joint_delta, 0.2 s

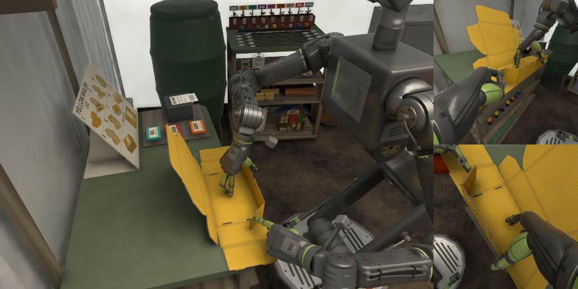R joints 66 17 -78 100 53 -87 53, 424 20 816, -28 -13 -95, 86 40 -31, 96, tips 16 -11 123, 24 106 124, 6 106 125, -10 40 66, -21 39 60. L joints -4 41 5 100 105 -69 -27, 381 231 808, -16 -71 -68, -83 47 -29, 0, tips 26 -82 89, 22 -113 121, 5 -37 69, -9 -34 63, -20 -35 59. Torso joints 361. Base. Camera 639 728 1504, -15 -79 -59, -98 22 -3

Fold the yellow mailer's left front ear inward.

R495497498484513503488500t499499500i500501500m503514497r500500501l500500500 L621527405460473439549500t500498498i499494497m500500501r500500500l500500500 B500500500
